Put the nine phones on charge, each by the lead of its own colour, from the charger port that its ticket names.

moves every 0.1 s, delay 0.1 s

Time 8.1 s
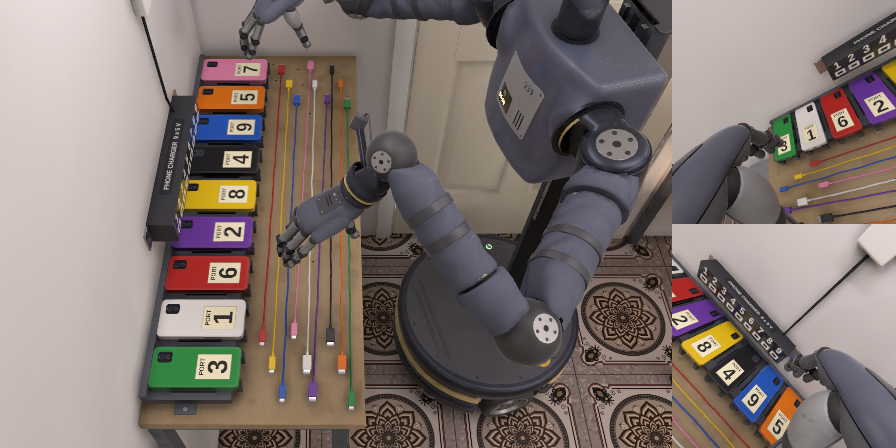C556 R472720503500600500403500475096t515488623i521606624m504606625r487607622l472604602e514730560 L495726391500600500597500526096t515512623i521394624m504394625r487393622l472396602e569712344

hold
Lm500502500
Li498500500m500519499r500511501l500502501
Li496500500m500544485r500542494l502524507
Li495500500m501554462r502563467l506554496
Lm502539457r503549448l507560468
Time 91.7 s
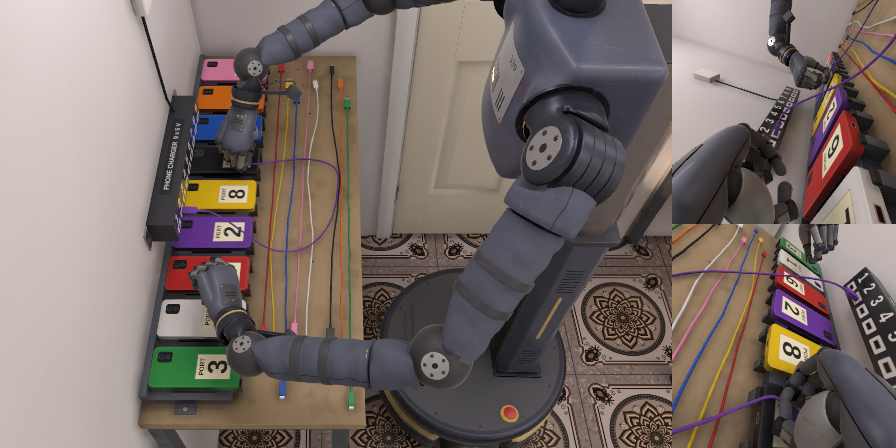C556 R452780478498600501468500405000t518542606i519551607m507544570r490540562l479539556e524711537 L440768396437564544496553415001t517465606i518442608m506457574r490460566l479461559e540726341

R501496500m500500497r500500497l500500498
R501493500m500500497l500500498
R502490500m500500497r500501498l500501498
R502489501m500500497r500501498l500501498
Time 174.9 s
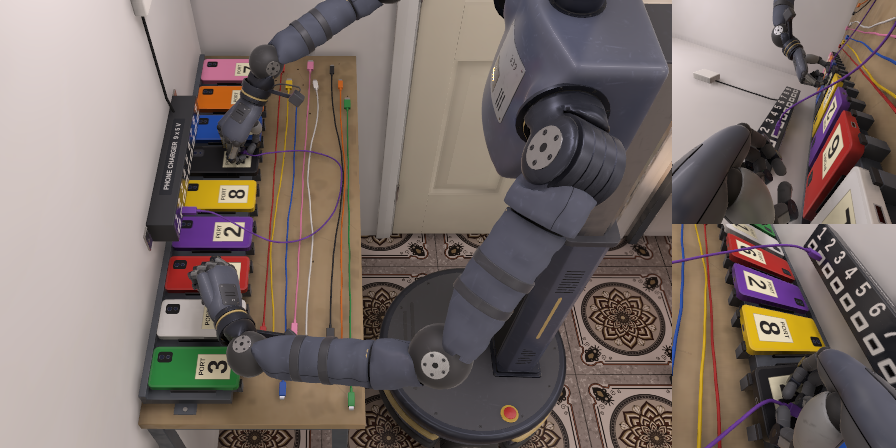C556 R451781484500600500436500423001t517535606i518559607m506543575r490540566l478539560e529709545 L440768396437564544496553415001t517465606i518442608m506457574r490460566l479461559e540726341

Rt500504501i500497501
Rt500505501i500496501
Ri500496501
Ri500496500
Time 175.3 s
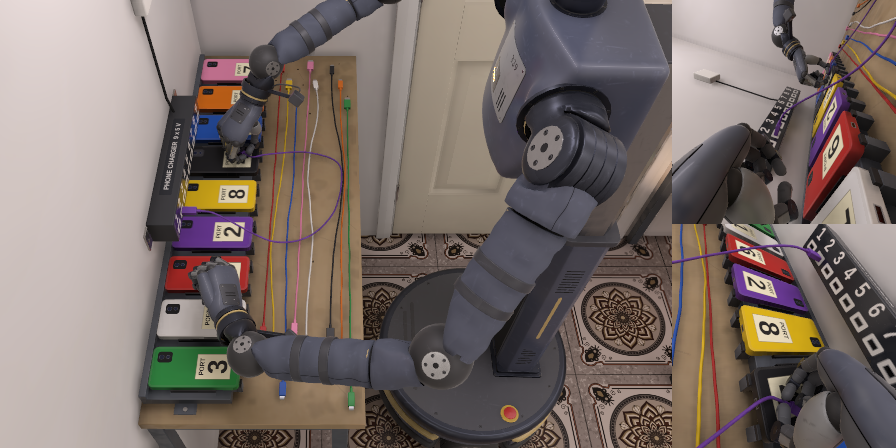C556 R451781484499600499436499423000t517539606i519556607m506543575r490540566l478539560e529709544 L440768396437564544496553415001t517465606i518442608m506457574r490460566l479461559e540726341

Rt500502500i501496500
Rt500503500i501495500
Rt500504500
Rt500503498i500497498m500500499
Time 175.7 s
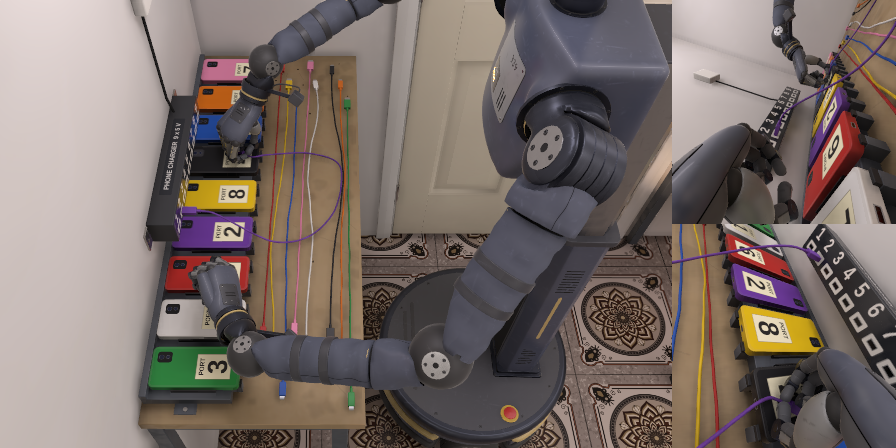C556 R451781484499600499436499423000t518540607i519554608m506543575r490540566l478539560e529709544 L440768396437564544496553415001t517465606i518442608m506457574r490460566l479461559e540726341

Rt501512492i502489493m500500497r500500497l501500498
Rt503519487i504483488
Rt503521486i504481487m500500497r500500497l501500497
Rm500500497r500500497
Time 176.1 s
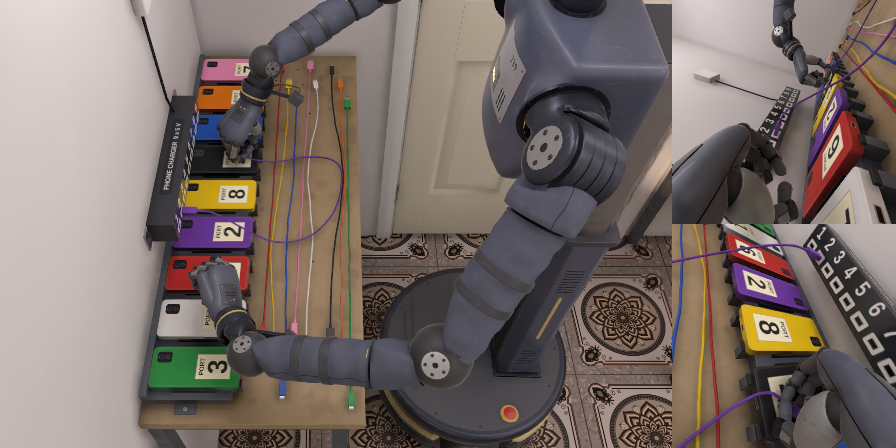C556 R451781484500600499436499423000t518542605i519552606m507543572r490540564l479539558e529709544 L440768396437564544496553415001t517465606i518442608m506457574r490460566l479461559e540726341

R502502501t503518487m500500497r500500497l501500498
R502500501m500500497r500500497l500500498
R501497500m500500497r500500497l500500498
R501492500t504517489i504484489m500500497l500500498
